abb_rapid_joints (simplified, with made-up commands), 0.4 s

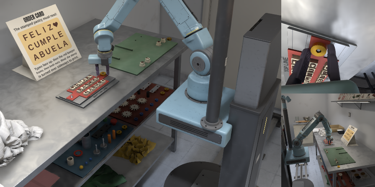R joints 11 39 40 115 -51 47 -81, 495 141 890, 0 -1 -100, -84 -54 1, 35. Torso joints 502. Base. Camera -457 1304 1739, 46 -70 -55, -84 -54 -1
MoveAbsJ [10.7,39.0,39.5,114.8,-51.5,47.1,-81.2], v10, fine, tool0;
g_MoveTo 35.1;
Set_torso [502.5];
Set_base [0.0,0.0,0.0];

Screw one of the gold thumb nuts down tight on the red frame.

MoveAbsJ [15.7,42.1,45.9,113.8,-58.4,50.6,-115.5], v80, fine, tool0;
